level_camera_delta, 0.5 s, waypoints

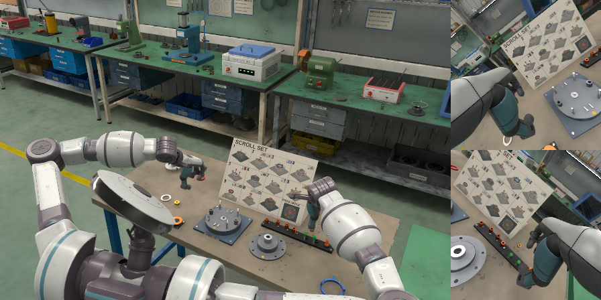R 333 958 1125, 1 100 0, 28 0 96, 27, tips 24 22 139, 25 84 135, 8 54 93. L -137 931 1334, 2 100 2, -59 3 -81, 32, tips 24 -21 140, 24 -92 136, 8 -54 93. Base. Camera 1104, 0 50 87, 100 0 0

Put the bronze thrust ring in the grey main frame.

R539611602502500500487t500513494i501497500m501500500 L427616442501522500496t500497494i500500499m500500500 B500500500
